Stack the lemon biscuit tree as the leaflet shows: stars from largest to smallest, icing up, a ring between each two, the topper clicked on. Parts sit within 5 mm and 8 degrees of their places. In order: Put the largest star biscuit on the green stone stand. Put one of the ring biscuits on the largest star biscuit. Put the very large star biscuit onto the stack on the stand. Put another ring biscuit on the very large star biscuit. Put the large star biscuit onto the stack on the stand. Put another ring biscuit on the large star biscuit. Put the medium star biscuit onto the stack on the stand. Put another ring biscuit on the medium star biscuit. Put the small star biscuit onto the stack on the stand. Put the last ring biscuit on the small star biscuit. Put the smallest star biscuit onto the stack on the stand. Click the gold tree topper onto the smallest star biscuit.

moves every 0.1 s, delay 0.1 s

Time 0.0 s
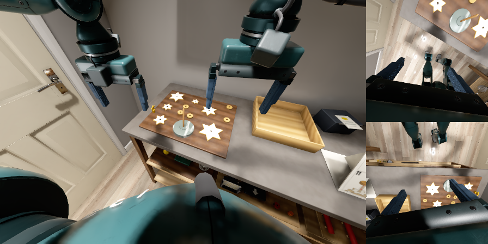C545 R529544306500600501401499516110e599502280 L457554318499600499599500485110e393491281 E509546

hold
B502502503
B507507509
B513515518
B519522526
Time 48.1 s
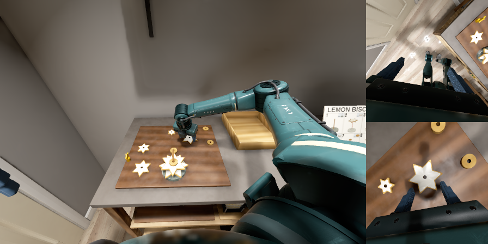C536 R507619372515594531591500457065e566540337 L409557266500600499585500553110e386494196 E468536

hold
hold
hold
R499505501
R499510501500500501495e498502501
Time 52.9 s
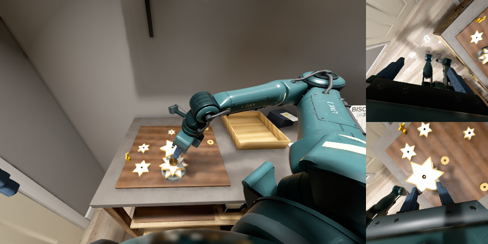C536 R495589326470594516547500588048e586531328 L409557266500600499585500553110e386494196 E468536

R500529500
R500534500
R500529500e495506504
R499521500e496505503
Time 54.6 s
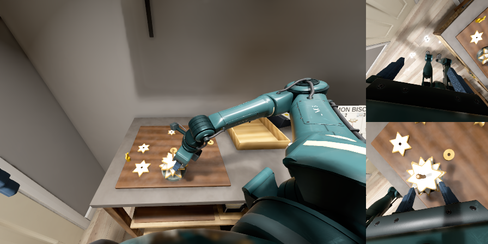C536 R496605326470594516547500588061e584536329 L409557266500600499585500553110e386494196 E468536

R537493541502506504500
R542504546503507504500
R543510548503509504500
R543512548503510505500
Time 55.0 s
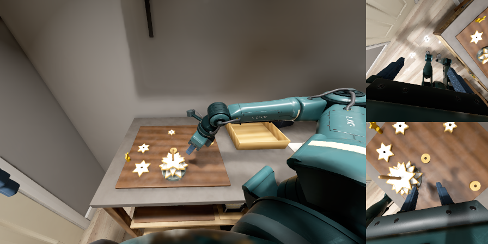C536 R510602342467592521554500584044e601539316 L409557266500600499585500553110e385494196 E468536

R543515548504509505500
R542518546504508504500
R535524539503507503500
R526528529502506502500
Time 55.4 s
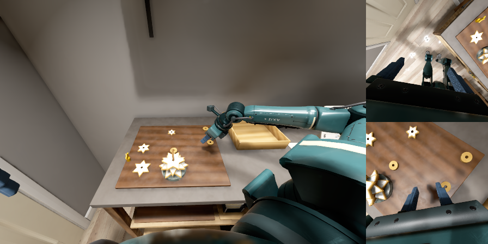C536 R529608363464588530565500576044e609543305 L409557266500600499585500553110e385494196 E468536

R514524516502504501500
R504517506
R500509501
hold
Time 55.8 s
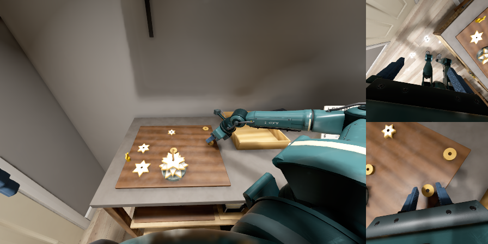C536 R537619371464587534569500573044e608543306 L409557266500600499585500553110e386494196 E468536

hold
R499500500500500501500
hold
hold
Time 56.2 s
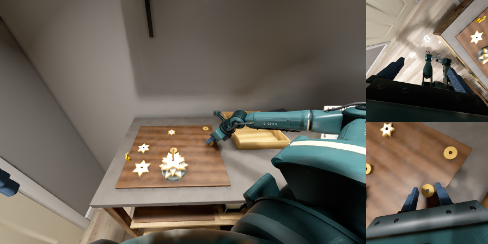C536 R537619371464587535569500573044e608543306 L409557266500600499585500553110e386494196 E468536

hold
R501502498
R501504498
R501506498
R500508499500500500497
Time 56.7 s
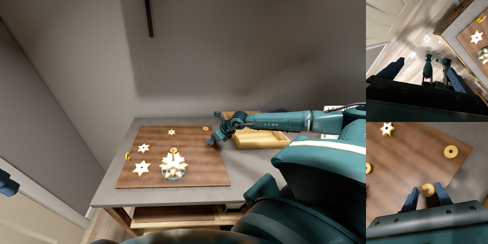C536 R537620370463586535569500572044e609543306 L409557266500600499585500553110e386494196 E468536

R500507500
R500505501500500500497
hold
R500501500500500500497
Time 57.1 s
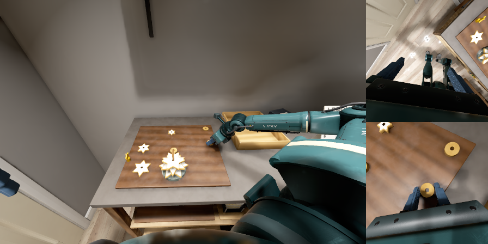C536 R537623370463586534569500573038e608543307 L409557266500600499585500553110e386494196 E468536

hold
R500500499500500500497
hold
R500500500
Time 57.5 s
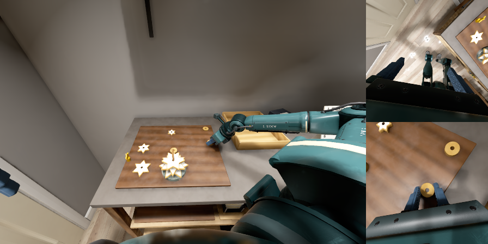C536 R537623370463586535569500573034e608543307 L409557266500600499585500553110e386494196 E468536

hold
R500500500500500500497
R500500500500500500496
R500500500500500500509
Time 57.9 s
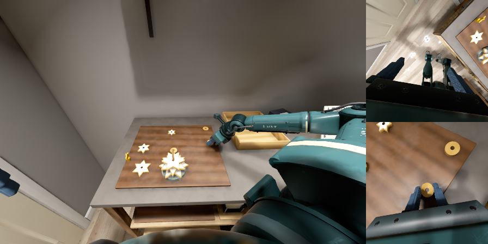C536 R537623370463586535569500573031e608543307 L409557266500600499585500553110e386494196 E468536

R500500500500500500497
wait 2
R500500500500500500496
R500500500500500500509
R500500500500500500497
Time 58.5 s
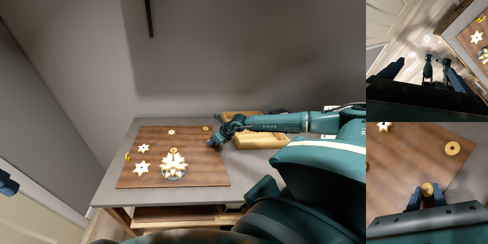C536 R537623370463586535569500573028e608543307 L409557266500600499585500553110e386494196 E468536

hold
hold
R500500500500500500509
R500500500500500500497
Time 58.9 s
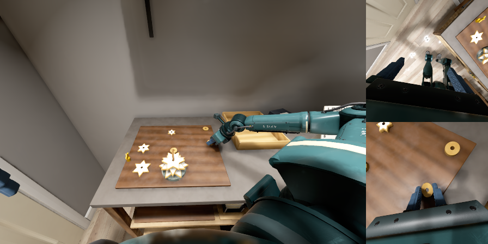C536 R537623370463586535569500573028e608543307 L409557266500600499585500553110e386494196 E468536

R500500500500500500496
R500500500500500500509
R500500500500500500497
R500496500
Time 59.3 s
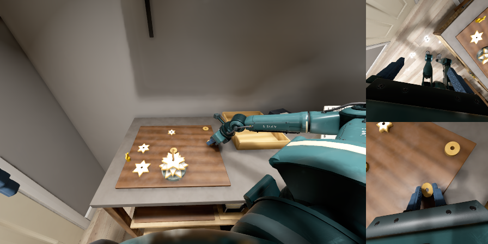C536 R537623370463586535569500573028e608543307 L409557266500600499585500553110e386494196 E468536

R500489500500500500509
R495478496
R487466490
R478461481
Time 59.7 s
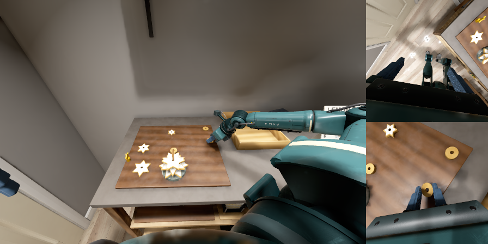C536 R535616369463586535569500572028e609543305 L409557266500600499585500553110e385494196 E468536

R468464473
R462468468500500499500
R459471465
R458472464
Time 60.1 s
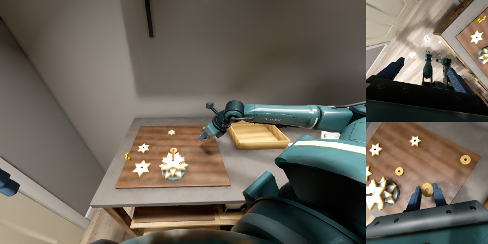C536 R521600357464586535569499572029e609542306 L409557266500600499585500553110e386494196 E468536

R458473464e477486529 Le500500501
R458474465
R457474464
R460480465
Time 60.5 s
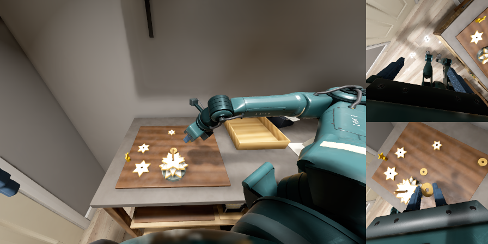C536 R502589342464586535569500572028e599537317 L409557266500600499585501553110e385494197 E468536

R464486470
R474495478499500500500
R487505489
R496508496
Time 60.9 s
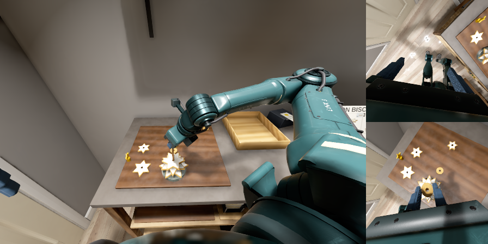C536 R489584330464587535569500572028e582529330 L409558266500600499585500553110e386494197 E468536

hold
R500501500
hold
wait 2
R499502500
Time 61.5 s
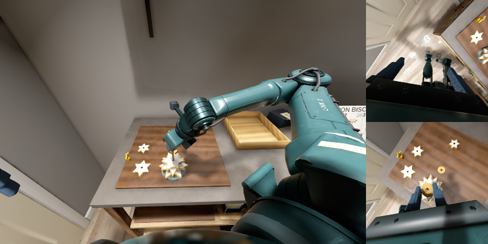C536 R488586330464587534569500572028e580530331 L409557266500600499585500553110e385494196 E468536

R498505500
R499507500
R500509500
R500514500e497502501
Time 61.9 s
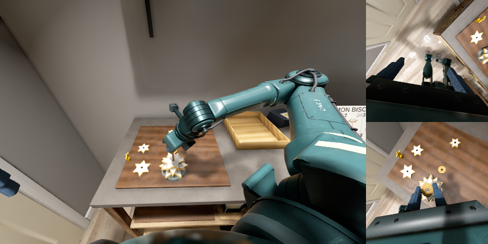C536 R488589330464587534569500572028e579531331 L409557266500600499585500553110e385494196 E468536

R500519500
R500525500
R500530500
R500527500
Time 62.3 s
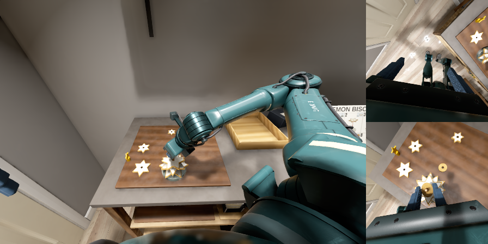C536 R488597330464587534569500572028e578533332 L409557266500600499585500553110e386494196 E468536

R500520500
R500512500
R500507500
hold
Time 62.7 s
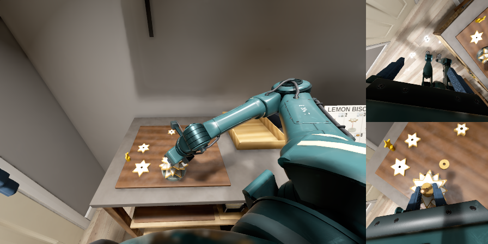C536 R488605330464587534569500572028e577537333 L409557266500600499585500553110e386494196 E468536

R500501499500500500518
hold
R500500500
hold
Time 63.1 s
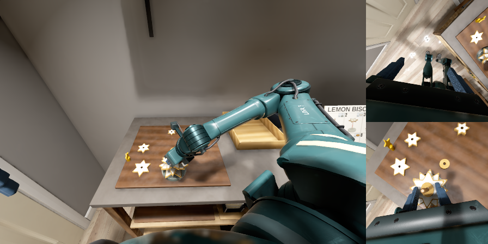C536 R488605330464587535569500572045e576538333 L409557266500600499585500553110e386494196 E468536

hold
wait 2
R500491500
R499480500500501500500e500488499
R495464501500509500500e490478503
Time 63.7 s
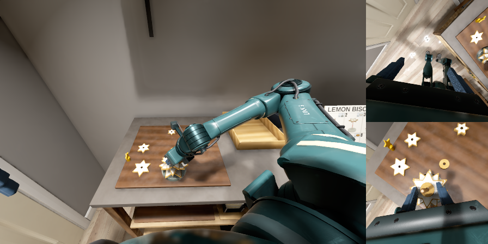C536 R488604330464587534569500572047e577537333 L409557266500600499585500553110e386494196 E468536

R489453502500519499540
R474460503500526499540
R461475504500530500540
R455493503500532500540e419487509
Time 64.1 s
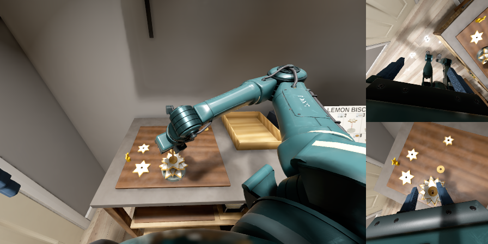C536 R482588331473587542585500553047e565528336 L409558266500600499584501553110e385494197 E468536

R456508502500532500540e420497501
R461519501501532500535
R466528501500532500500
R473538501500532500500
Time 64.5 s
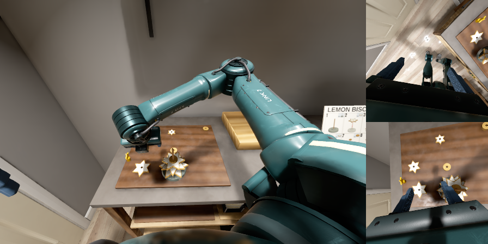C536 R464589332496587550600500508074e531525338 L409557266500600499585500553110e386494197 E468536

R480546500500531500500
R488550499501527500500
R494548499501522501500
R498536500500514501500
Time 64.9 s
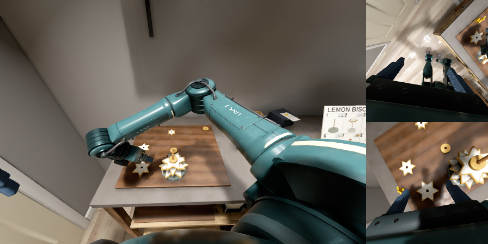C536 R455608332519587546593499463091e511539333 L409557266500600499585501553110e386494196 E468536

R499523500500506501500
R500511500
R500503500500500500500
hold
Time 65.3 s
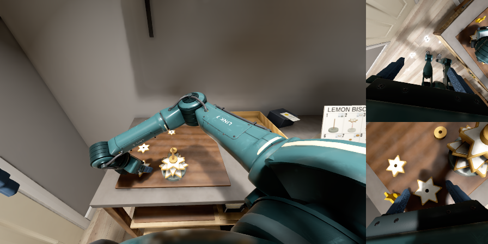C536 R454619332525586544587500450091e507546331 L409557266500600499585500553110e386494196 E468536

hold
hold
R499502500
R497504500
R498506500
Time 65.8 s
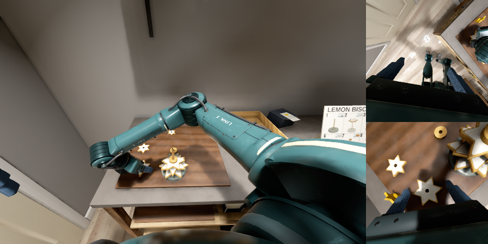C536 R454619332525586544587500450091e507547331 L409557266500600499585500553110e385494196 E468536

R499508500
R500507501
R500504501
R500502500
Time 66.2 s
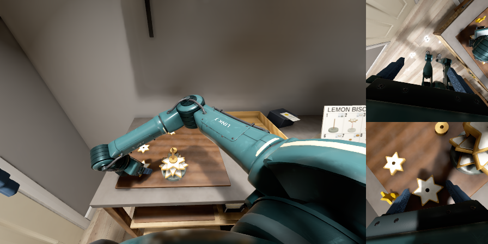C536 R453622332525586544587500450091e506548330 L409557266500600499585500553110e385494196 E468536

hold
hold
R500500500500500500487
hold
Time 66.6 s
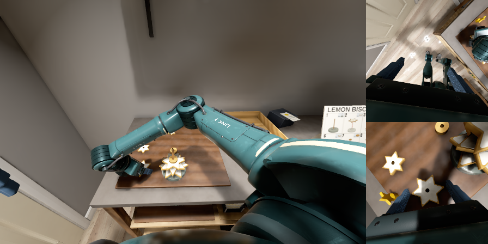C536 R453623332525586544587500450091e506549330 L409557266500600499585500553110e386494196 E468536

hold
hold
hold
hold
R500491500
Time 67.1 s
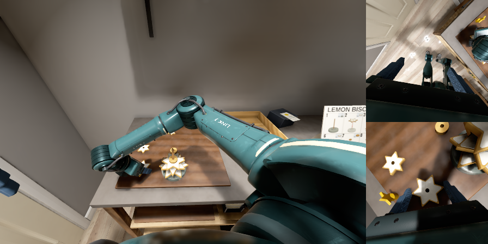C536 R453623332525586544587500450081e506549330 L409557266500600499585500553110e386494196 E468536

R500479500500498500500
R501462501500491500500
R504449501500482500500e519462510
R508444501500474500500
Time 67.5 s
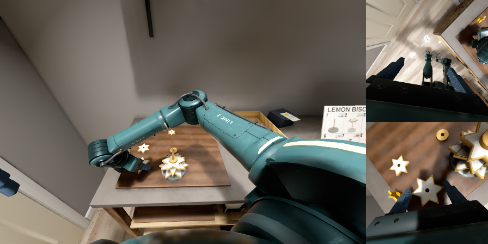C536 R453614332522587545590500456081e508543331 L409557266500600499585500553110e386494196 E468536

R513447500500470500500
R522456500500469500500
R531465500500468499500
R540477499500469499500
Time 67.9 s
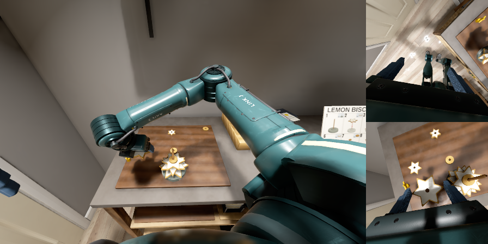C536 R459591332501586550600501497081e524527337 L409558266500600499585500553110e386494197 E468536

R547487498500469500500
R550495497499473500500
R546501497499479499500e572506489
R532505497500487499500
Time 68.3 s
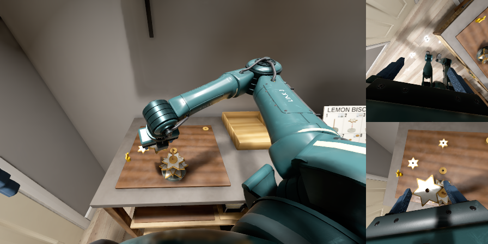C536 R481584331477587545589501545081e564526336 L409557266500600499585500553110e385494196 E468536

R519505498500493500500
R509504500
hold
hold
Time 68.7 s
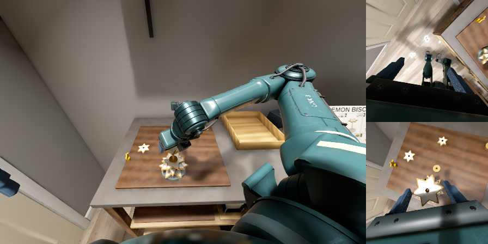C536 R488586330473587542585500553081e572528334 L409557266500600499585500553110e385494196 E468536

hold
hold
R499502500
R499504500
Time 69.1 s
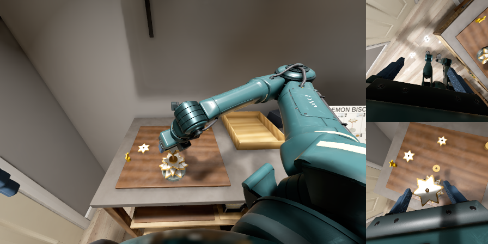C536 R488586330473587542585500553081e572528334 L409557266500600499584500553110e385494196 E468536

R499506500
R500508500
R500512500
R500517500
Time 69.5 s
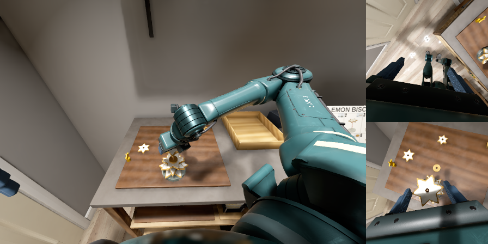C536 R488588330473587542585500553081e571529334 L409557266500600499585500553110e385494196 E468536

R500523500
R500527500
R500524500e494509502
R500517500
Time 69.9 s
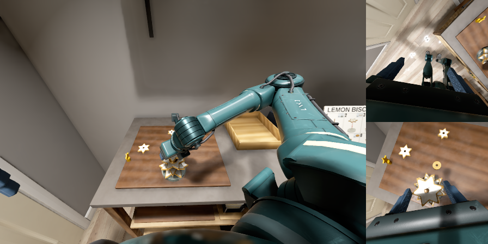C536 R488598330473587542585500553081e570534336 L409557266500600499585500553110e385494196 E468536

R500510500
R500506500
hold
R500501500500500500513
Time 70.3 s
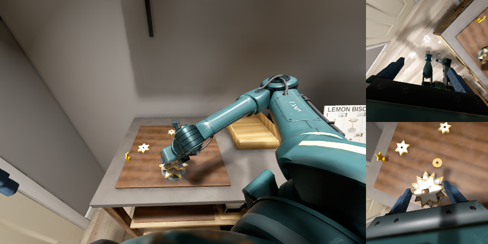C536 R488603330473587542585500553081e569535336 L409557266500600499585500553110e386494196 E468536

hold
hold
hold
hold
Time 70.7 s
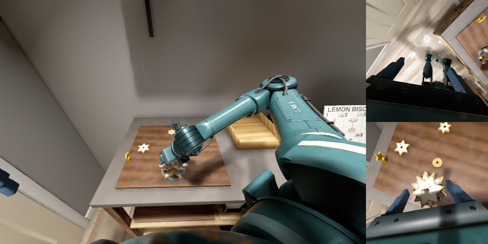C536 R488603330473587542585500553094e569536336 L409557266500600499585500553110e386494196 E468536

hold
R500492500
R501481501
R503465504500502500500
R507454509500505500460e512478492
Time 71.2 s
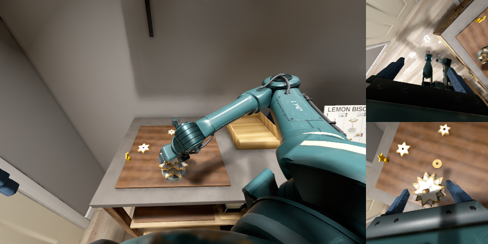C536 R488599331473587542585500553094e570534336 L409557266500600499585500553110e386494196 E468536

R515454522500508500460e524482488
R524464536500509500460e532492483
R531485546500510500462e533505482
R534503551500512500500e529513484
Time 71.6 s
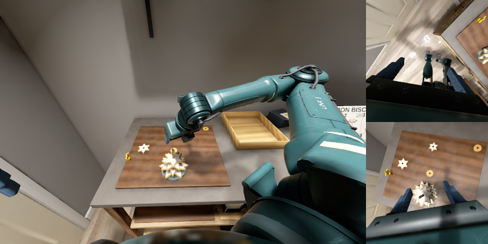C536 R495582340478587545590500544073e580528330 L409558266500600499584500553110e386494197 E468536

R534516552500513500500e525513486
R534522551500513500500
R533526551501513500500
R533529549500513500500
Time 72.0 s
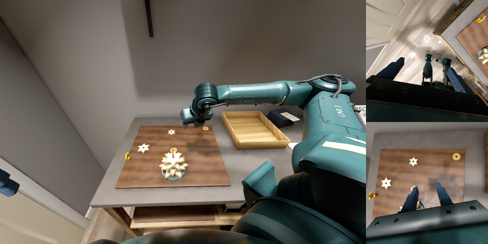C536 R512588365487587548597501524044e592534324 L409557266500600499585500553110e386494196 E468536

R532531548500513500500
R531532547501513500500
R530534546501511500500
R529535544500510500500e489503508
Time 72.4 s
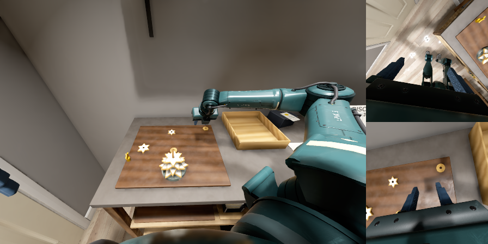C536 R524599383496587549600500508044e592537323 L409557266500600499585500553110e386494196 E468536

R524535537500508500500
R518533529501506500500
R510527516501504500500
R503518506
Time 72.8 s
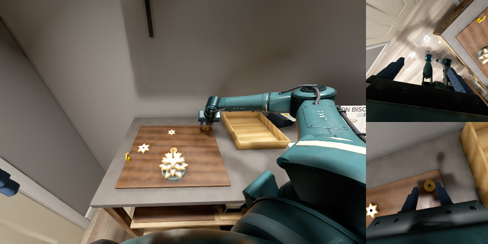C536 R536614399502587549600500495044e588540327 L409557266500600499585500553110e386494196 E468536

R499509501
hold
R499500500
hold
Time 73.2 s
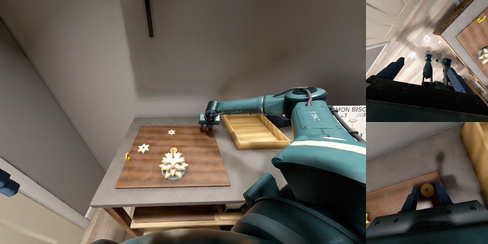C536 R537619401503587550600500494044e586541328 L409557266500600499585500553110e385494196 E468536

hold
R499505500
R498510499500500500497
R498510499
R500506500500500500497
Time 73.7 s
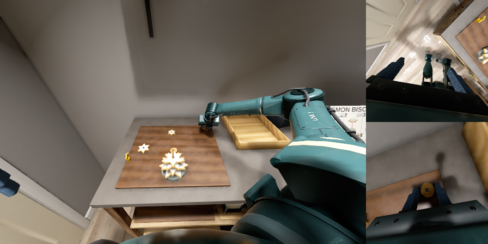C536 R536622400503587550600500494041e585542328 L409557266500600499585500553110e386494196 E468536

R500503500
R500501500500500500497
hold
hold
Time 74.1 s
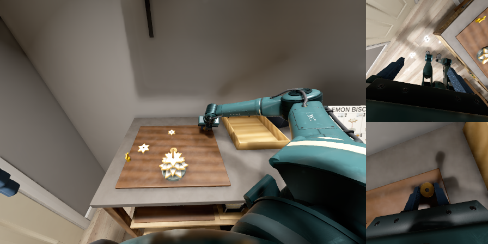C536 R536623400503587550600500494035e585542329 L409557266500600499585500553110e386494197 E468536

R500500500500500500497
hold
hold
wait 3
R500500500500500500497
